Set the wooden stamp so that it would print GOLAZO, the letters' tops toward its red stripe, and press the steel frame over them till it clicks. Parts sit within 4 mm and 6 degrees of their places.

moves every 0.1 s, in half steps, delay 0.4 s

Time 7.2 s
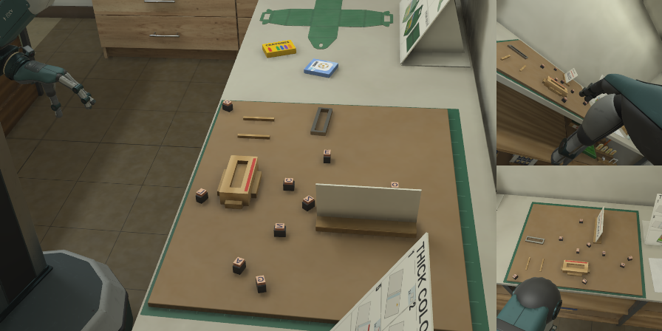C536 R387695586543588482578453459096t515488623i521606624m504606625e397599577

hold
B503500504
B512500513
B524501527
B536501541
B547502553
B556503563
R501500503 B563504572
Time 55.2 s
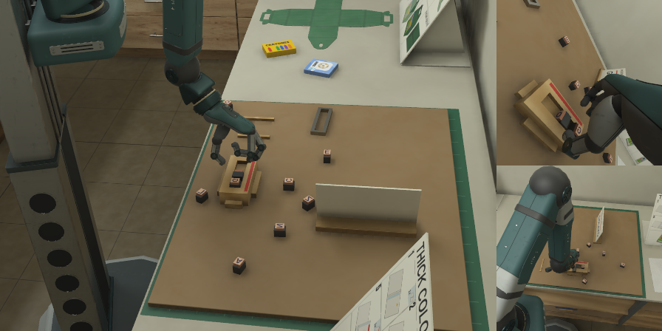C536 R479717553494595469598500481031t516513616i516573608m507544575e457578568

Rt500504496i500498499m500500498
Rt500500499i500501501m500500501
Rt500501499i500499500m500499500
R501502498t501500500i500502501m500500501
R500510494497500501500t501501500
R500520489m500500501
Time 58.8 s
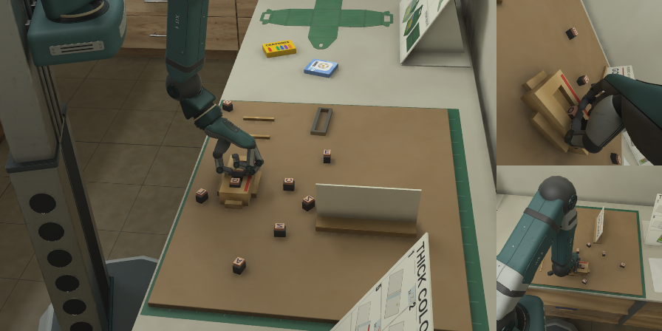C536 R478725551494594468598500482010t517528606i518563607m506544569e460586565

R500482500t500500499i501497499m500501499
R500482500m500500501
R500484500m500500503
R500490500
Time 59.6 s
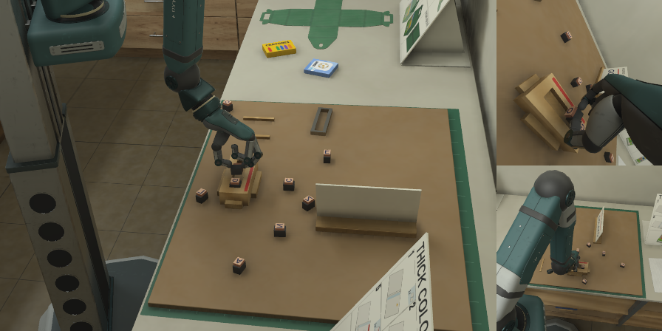C536 R478720551494594468598500482011t517528607i518563607m506544566e458581566

R498486495499506491500
R497482488499514482500
R494484482500522474500
R492488477501528466500
R492492473504532460500
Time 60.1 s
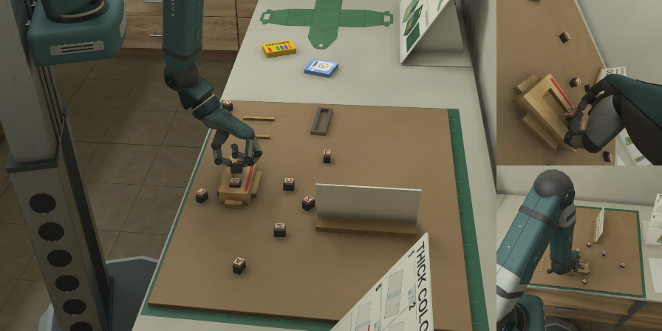C536 R478719551494594468598499481011t517528607i518563607m506544567e457580566

R491496470506532459500
R492498468506532459500i500497499
R490502467509532458500t499502499m500501499
R489504465511532459500i501496499m500501498
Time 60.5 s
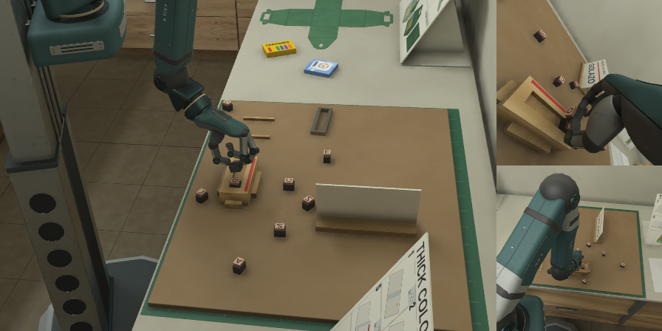C536 R478716548506594468593483468010t517528607i518563607m506543568e457582563

R490504463513530460500t500503498m500500497
R490506463516530461500t500502498m500500497
R490508463519530460500
R490510463521528461500t500500499i500497498m500500501
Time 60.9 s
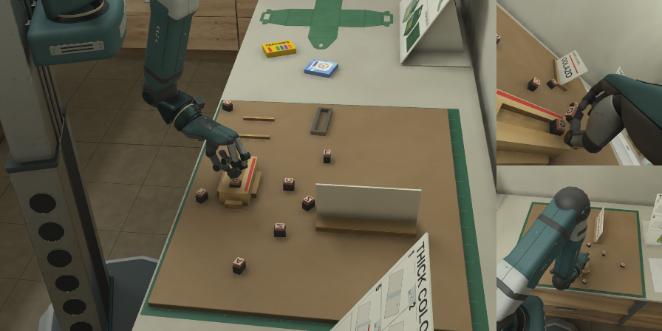C536 R477715541529591470572459444011t517528607i518563608m506544567e456592556

R490510461523528462500m500500502
R488510460523526462500m500500503
R488512460524526463500i500498499
R488514460527526466500
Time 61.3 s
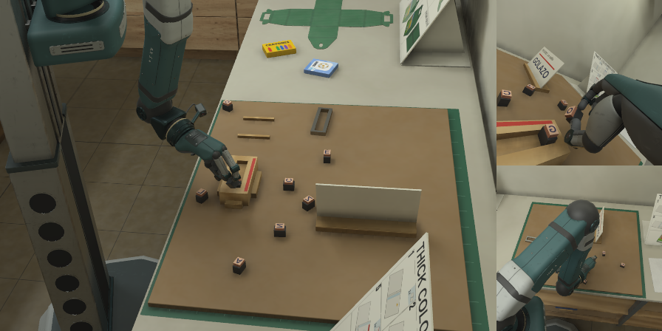C536 R476716533547584473544451425010t517528606i518563608m506544564e454601549

R488516460533526468500
R488518460534526471500
R488520462537526474500
R490522463538526477500m500500501
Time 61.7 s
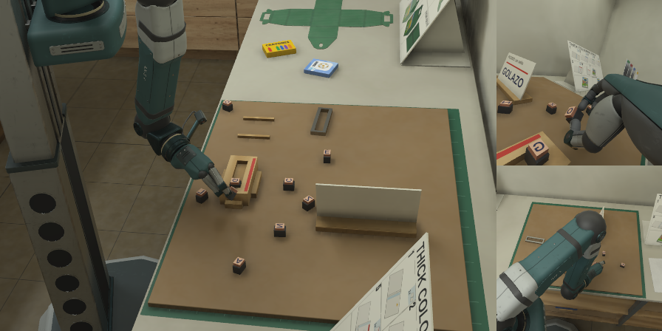C536 R474718526564573476516457411011t517527606i518563607m506544567e450608544

R492528468536524482500t500502499i501497499
R492534473531520487500m500500499
R494534482520512493500i501496499m500500498
R497528492t500503498m500500497
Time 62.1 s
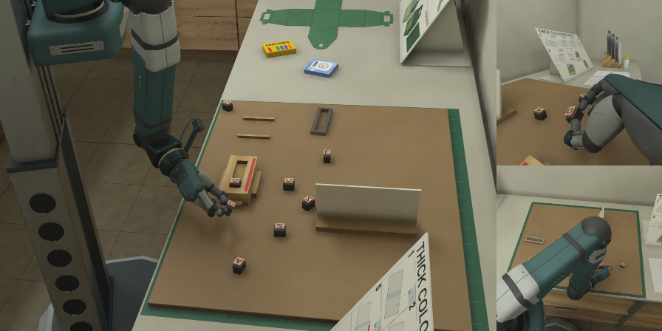C536 R473722518574565481492480402011t517527606i518563607m506544567e446610541

R497522497502502501500t499502498
R498516499t499500499i500497499
R498510499m500500501
Rm500500502
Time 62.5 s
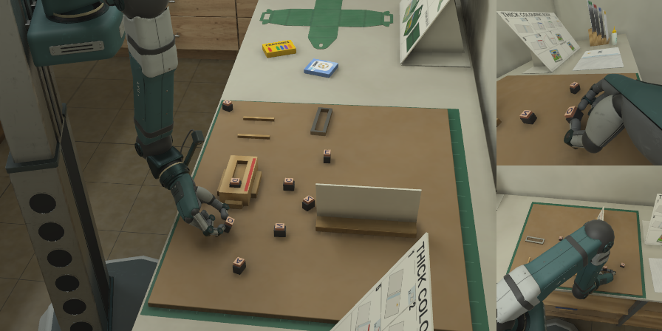C536 R472727514577561484480499402011t517528607i518563608m506544567e444611539

hold
hold
Ri500499499
Ri500500501m500500499
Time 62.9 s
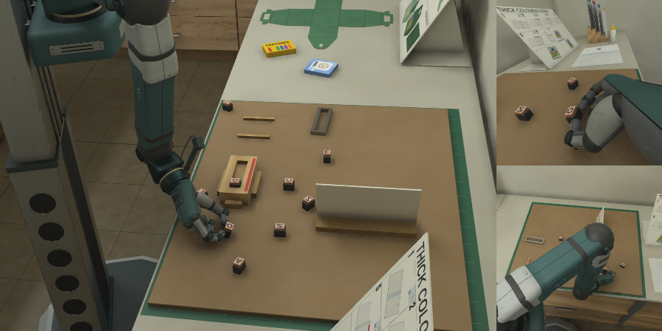C536 R472731514577561484480500402011t517528606i518563608m506544565e444614538

Rt500498500i500502500
Rt500495500i500504500
Rt499490501i499512499m500500502
Rt499494501m500499505
Rt500497500i499507500m500500506
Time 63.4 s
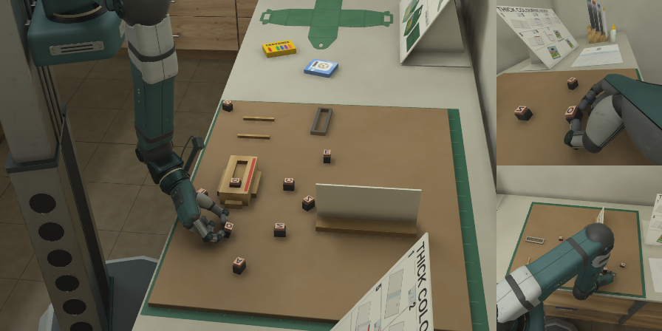C536 R472731514577562484480500402011t517528606i518563608m506544566e444614538

Rm500500505
R500496500t500498500i499502500m500500504
R500490500
R500480500
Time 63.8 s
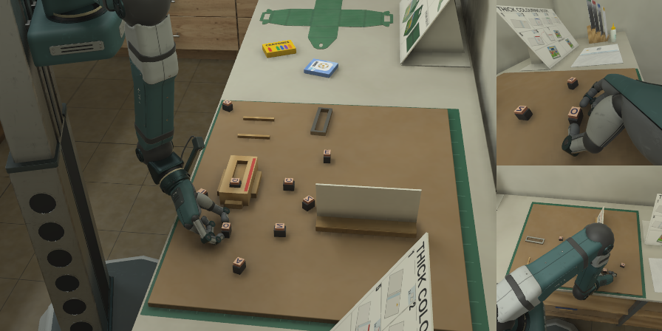C536 R472731514577562484480500402024t516519607i517573608m506544568e444614538

R502472501
R502472501
R500476500
R500486500
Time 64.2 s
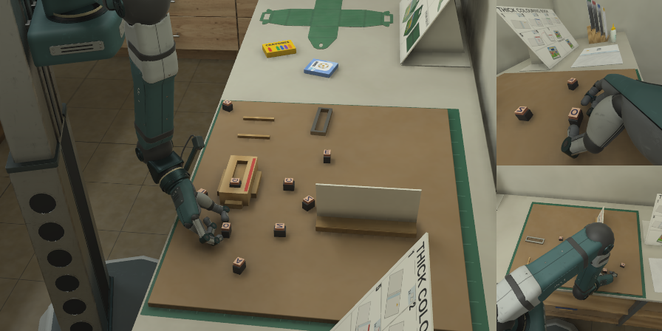C536 R472730514577562484480500402027t516518607i516576608m506543574e444613538

hold
hold
hold
Rt500500501i500501502
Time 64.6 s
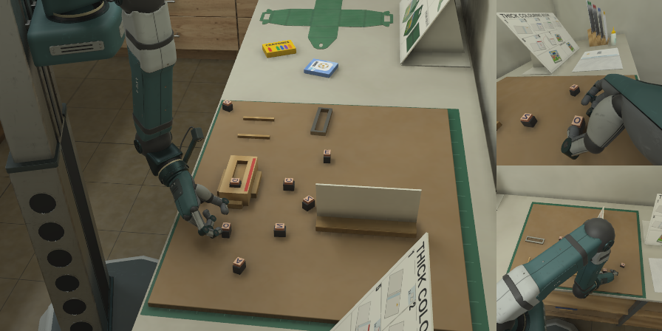C536 R472725514577562484480500402028t516517607i516577608m506543574e443608539

Rt502496508i499507510
Rt502486515i499517516
Rt498476515i500522513
Rt498476508i500517506
Rt499485502i501508501
Rt499494499i500505499
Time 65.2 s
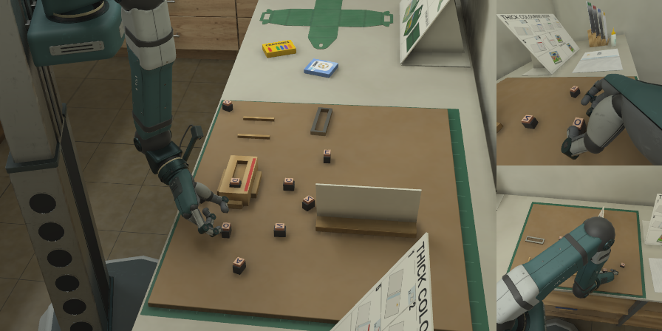C536 R472724514577562484480500402028t516517607i516578609m506543574e443607539

Rt499498499
hold
hold
hold
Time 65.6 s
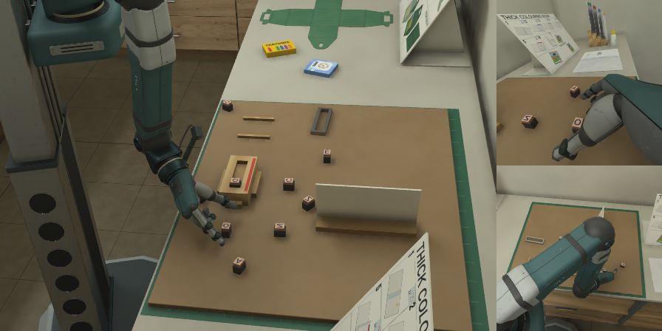C536 R472724514577562484480500402068t516490624i515603624m506543574e443607539

hold
hold
hold
hold
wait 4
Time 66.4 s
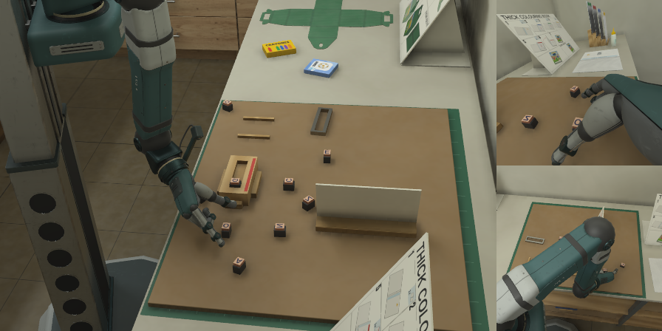C536 R472724514577562484480500402071t515488623i515606624m506543574e443607539

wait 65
R500498500t500503501i500497501
R499494502500498504500
R500490504501496509500t501504502i500494502
R501486509502492516500t500500501i500497501
R499482513504488521500t500505501i500495501
R500482515504486526500t500503501i500495501
R500486515504484526500t500504500i500496500
R500494511503488519500t500503500i500497500
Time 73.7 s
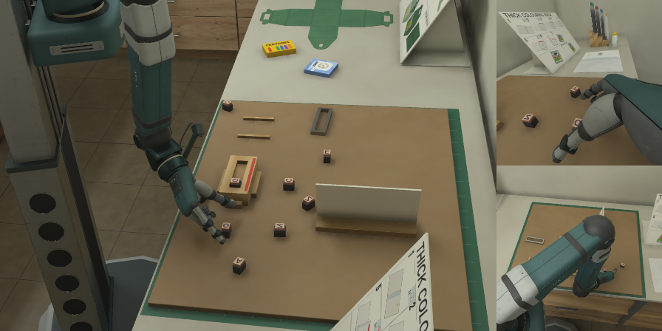C536 R472723514575565486482499402065t515492624i515601625m506543574e443605539

R500500506502492512500
Ri500501500
Rt500502500i500497500
Ri500499500
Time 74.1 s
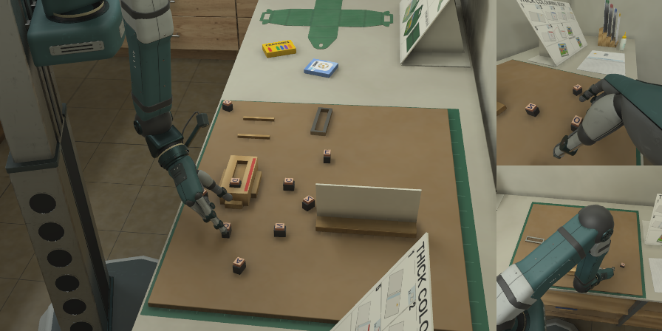C536 R471720517564577494492500400058t515496625i515595626m506543574e442595542

Rt500502500i500497500
Rt500504500i500496500
Rt500510500i500490500
Rt500510500i500490500
Rt500509499i500490499
Rt500509500i500490500
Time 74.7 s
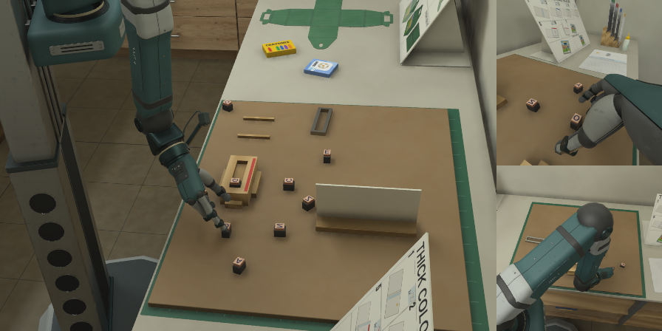C536 R471721518561579496494500400054t515499625i515593626m506543574e442593542

Rt500509500i500494500
Rt500509500i500495500
Rt500499500
Rt500499500i500496500m500500499
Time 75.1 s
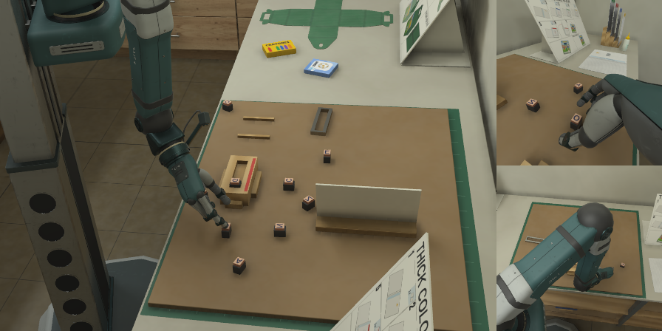C536 R471721518561579496494500400036t515511624i515580625m506543574e442593542

Rt500500499i500499500m499500500
Rt500503500i500499500m500500499
Rt500504500m500500501
Rt500501500i500497500m501500500
